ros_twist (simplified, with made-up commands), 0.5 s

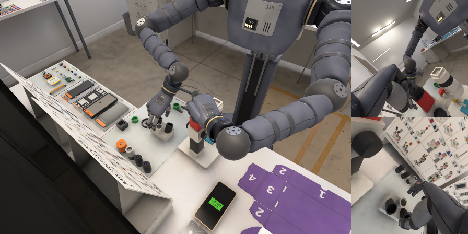R 553 -180 93, -2 -21 -98, 100 -7 0, 71, tips 15 4 124, 24 90 125, 6 90 125, -10 40 66, -21 39 60. L 557 4 265, -27 -51 -82, 50 65 -57, 0, tips 21 -44 80, 18 -47 124, 6 -44 74, -10 -40 66, -22 -39 60. Base. Camera 942 232 754, -50 -42 -75, -59 80 -5

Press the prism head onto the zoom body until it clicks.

right_twist: {linear: {x: -0.002, y: 0.001, z: -0.059}, angular: {x: 0.00, y: 0.00, z: 0.03}}
right_gripper: {position: 0.071}
right_thumb: {thumb_x: 0.000, thumb_y: 0.000, thumb_z: 0.000}
right_index: {index_x: 0.000, index_y: 0.000, index_z: 0.000}
right_middle: {middle_x: 0.000, middle_y: 0.000, middle_z: 0.000}
right_ring: {ring_x: 0.000, ring_y: 0.000, ring_z: 0.000}
right_little: {little_x: 0.000, little_y: 0.000, little_z: 0.000}
left_twist: {linear: {x: 0.000, y: 0.000, z: 0.000}, angular: {x: 0.00, y: 0.00, z: 0.00}}
left_gripper: {position: 0.000}
left_thumb: {thumb_x: 0.000, thumb_y: 0.000, thumb_z: 0.000}
left_index: {index_x: 0.000, index_y: 0.000, index_z: 0.000}
left_middle: {middle_x: 0.000, middle_y: 0.000, middle_z: 0.000}
left_ring: {ring_x: 0.000, ring_y: 0.000, ring_z: 0.000}
left_little: {little_x: 0.000, little_y: 0.000, little_z: 0.000}
cmd_vel: {linear: {x: 0.000, y: 0.000}, angular: {z: 0.000}}
